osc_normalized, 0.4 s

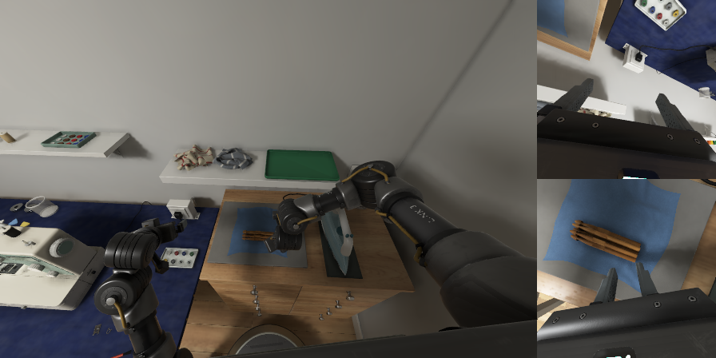R 469 -65 946, 41 11 -90, 40 -92 7, 34. L 467 308 1108, 69 15 -71, -21 98 1, 110. Base. Head -5 45. Camera 131 -7 1644, 70 -6 -71, -9 -100 0

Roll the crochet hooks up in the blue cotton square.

[-0.120, -0.068, -0.090, 0.083, -0.137, -0.355, 0.39, 0.000, 0.000, 0.000, 0.000, 0.000, 0.000, -1.00, 0.000, 0.000, 0.000, 0.000, 0.000]
